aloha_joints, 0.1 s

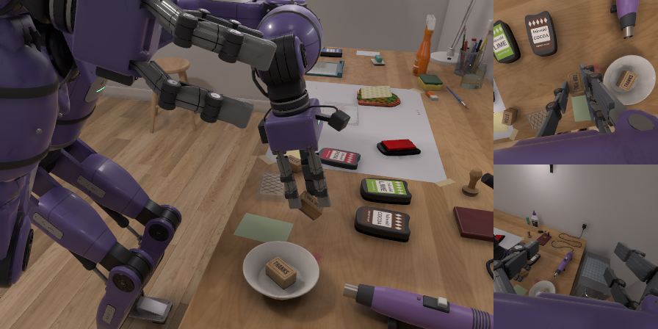R joints 46 64 56 122 -105 90 8, 558 -422 415, 92 21 -32, 22 -98 -1, 128. L joints 123 26 -75 86 -106 90 85, 604 -185 108, 27 -1 -96, -4 -100 0, 29. Torso joints 297. Camera 640 -799 533, -21 83 -52, 97 25 0
[2.154, 0.449, -1.305, 1.494, -1.852, 1.563, 1.475, 0.22, 0.811, 1.117, 0.985, 2.133, -1.840, 1.579, 0.134, 1.00, 0.297]

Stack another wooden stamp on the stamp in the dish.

[2.164, 0.433, -1.339, 1.575, -1.956, 1.514, 1.471, 0.01, 0.811, 1.117, 0.985, 2.133, -1.840, 1.579, 0.134, 1.00, 0.297]
